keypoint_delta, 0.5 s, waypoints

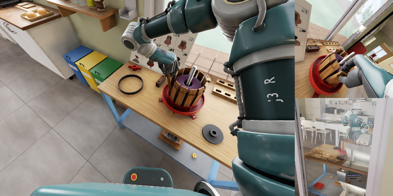R 102 364 399, 26 96 -12, 96 -27 -7, 5, tips 14 34 125, 24 54 126, 6 55 125, -10 43 56, -22 42 51. Base. Camera 573, 0 82 58, 100 0 0

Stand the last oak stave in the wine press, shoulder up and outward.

R500502499504499500495502501t502510497i499495498m500496498r500500500l500500500 B500500500
